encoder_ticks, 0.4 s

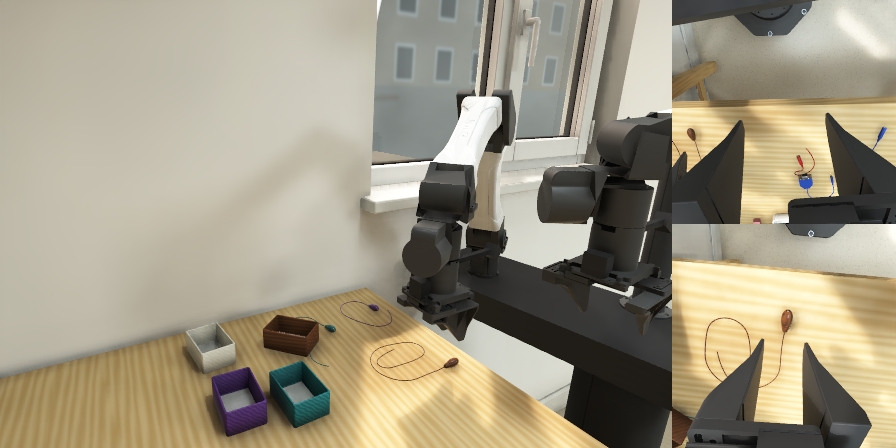R joints 21 24 100 57 90 29, 353 -164 873, -1 -1 -100, 14 99 -1, 36. L joints 46 21 83 77 89 43, 266 38 961, -2 0 -100, 5 100 0, 75. Camera 912 223 1251, -59 -76 -28, -79 61 1
2289,2316,3184,2699,3074,2379,36,2575,2288,2993,2920,3066,2542,75

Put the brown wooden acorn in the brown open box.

2290,2319,3191,2683,3077,2389,36,2575,2288,2993,2920,3066,2542,75
